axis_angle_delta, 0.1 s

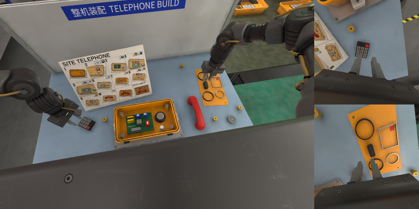R 556 -389 903, 0 1 -100, -21 -98 -1, 24. L 401 341 932, 0 0 -100, -83 55 0, 28. Base. Camera 111 -11 1559, 44 -8 -89, -17 -99 0

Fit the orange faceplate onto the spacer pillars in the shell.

right position: 0.9 -2.2 -2.9; rotation: -0.01 -0.09 1.00 5.5
left position: 0.0 0.0 0.0
base: 0.0 0.0 0.0
